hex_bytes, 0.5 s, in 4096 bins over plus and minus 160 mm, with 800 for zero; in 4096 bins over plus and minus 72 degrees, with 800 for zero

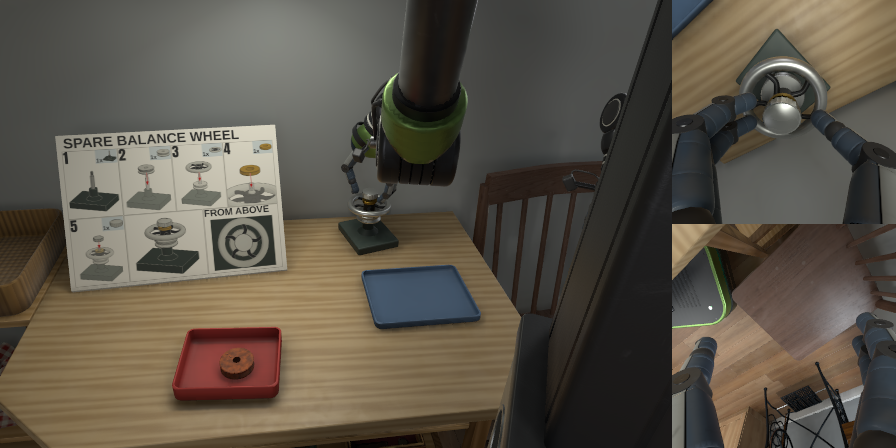R 493 520 770, 0 100 0, 37 0 93, 126, tips 0 -75 146, 12 74 147, -12 74 147. L 82 517 964, 1 100 0, -87 1 50, 51, tips 0 35 145, 12 -33 147, -12 -33 146. Base. Camera 640, 1 53 85, 100 -2 0

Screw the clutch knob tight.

80080080080080080000080080080080080080080080080080F7FD805803803252C0B80076B80180089780180089D800800800800
